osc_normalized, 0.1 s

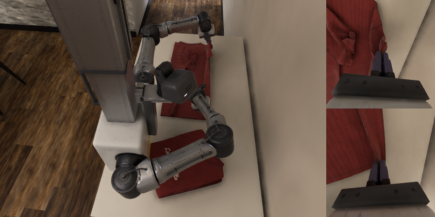R 366 255 873, 41 15 -90, 91 -6 40, 4. L 393 750 969, 29 20 -94, 96 -7 28, 4. Base. Camera 204 -475 1905, -6 57 -82, 100 7 -3

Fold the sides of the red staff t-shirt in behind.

[-0.002, 0.001, 0.000, 0.000, 0.000, 0.000, 0.99, -0.006, 0.000, 0.000, 0.000, 0.000, 0.000, 0.88, 0.000, 0.000, 0.000]
